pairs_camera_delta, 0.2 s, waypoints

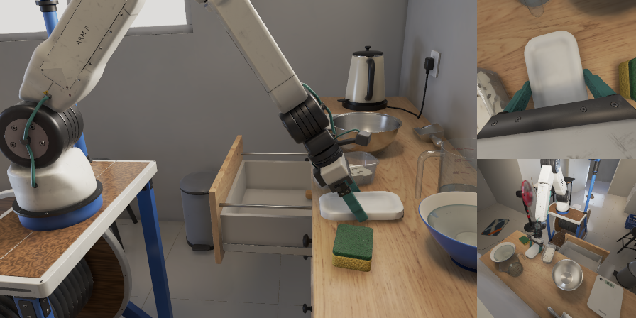R 259 95 836, 57 79 23, -17 38 -91, 97. Camera 663, -5 -92 -38

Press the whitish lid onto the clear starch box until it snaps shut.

position x=-1 y=-24 z=-6 rotation rx=+0.2 ry=+0.5 rz=-0.2 grip=-13
